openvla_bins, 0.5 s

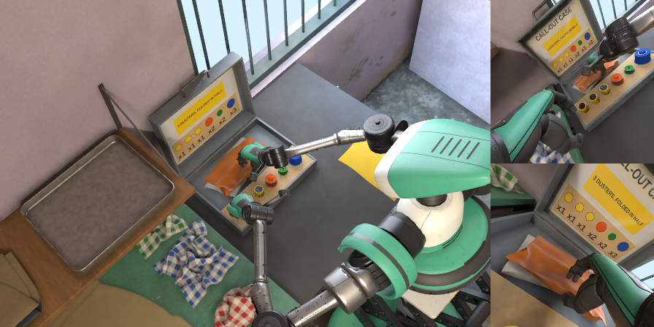R 13 11 2055, -4 45 89, -74 -61 28, 28, tips 15 25 124, 24 67 126, 6 68 125, -10 40 66, -22 39 60. L 11 159 1801, 11 49 86, 60 66 -45, 44, tips 15 -17 124, 23 -76 126, 6 -76 125, -10 -40 66, -21 -39 60. Base. Camera 1751, -10 -55 -83

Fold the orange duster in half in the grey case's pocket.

128 128 128 128 128 128 29 128 133 128 128 121 128 128 122 128 128 128 128 128 128 128 128 128 128 128 128 128 117 128 128 128 128 128 128 128 128 128 128 128 128 128 128 128 128 128 128
